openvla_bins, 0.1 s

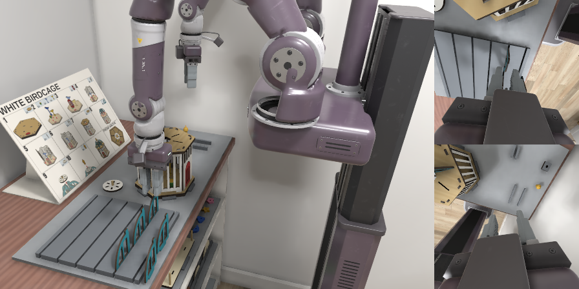R -87 -204 1158, -5 89 46, -25 -46 85, 39. L -162 110 891, -4 89 46, 96 15 -22, 20. Base. Camera 625, 4 -89 -46

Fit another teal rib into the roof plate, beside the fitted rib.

128 128 128 128 128 128 106 128 133 131 128 128 129 53 128 128 128
